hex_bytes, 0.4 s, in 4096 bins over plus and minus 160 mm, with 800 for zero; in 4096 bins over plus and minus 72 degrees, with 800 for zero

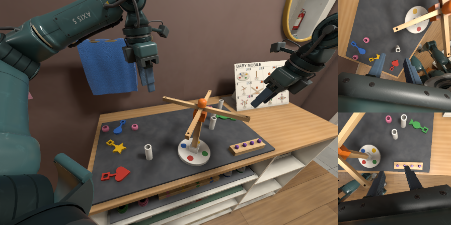R 298 212 360, -19 94 30, 87 2 50, 46. L -67 164 379, 7 100 4, 50 0 -86, 44. Base. Head 28 36. Camera 1326, 0 58 81, 100 0 0

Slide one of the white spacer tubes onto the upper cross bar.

9FD867CD58188E77CC9437897AF8197FE80A7D299D800800800800800
